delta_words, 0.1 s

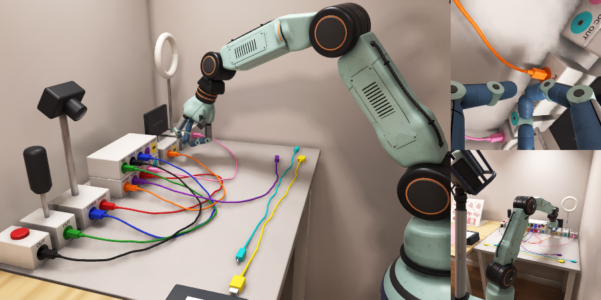R -123 380 1109, -41 90 16, -84 -44 32, 8, tips 0 -20 136, 7 4 137, -7 4 138. Base. Camera 446, -1 35 94, 100 2 0

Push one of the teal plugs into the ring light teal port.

R right 26 up 15 away 7 tipaway 1 cw 8 open 5t500485501i496499495m504498495 B500500500
